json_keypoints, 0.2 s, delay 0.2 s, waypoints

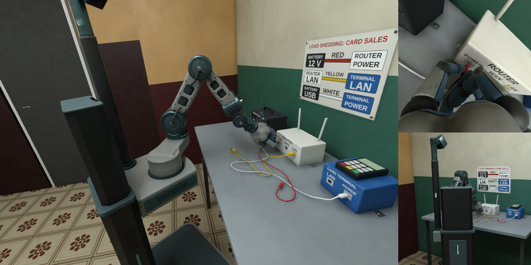R 599 -178 47, 68 -32 -66, -55 -82 -17, 5, tips 0 -12 158, -22 0 96, 0 12 156, 16 0 128. Base. Camera -195 -624 497, 54 75 -39, 78 -61 -10
{"arm": {"points": [517.1, -140.1, 125.9, 605.9, -167.9, 49.2, 592.2, -188.4, 44.8], "thumb": [0.0, -12.2, 158.1], "index": [-22.4, 0.0, 96.4], "middle": [0.0, 11.7, 155.8], "ring": [15.7, 0.0, 127.8]}, "base": [0.0, 0.0, 0.000]}

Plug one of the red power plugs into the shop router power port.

{"arm": {"points": [525.0, -148.0, 126.0, 613.2, -178.1, 49.8, 602.4, -194.6, 46.4], "thumb": [0.0, 6.9, 146.7], "index": [-23.4, 0.0, 97.5], "middle": [0.0, -12.1, 140.9], "ring": [18.4, 0.0, 125.1]}, "base": [0.1, 0.0, -0.001]}
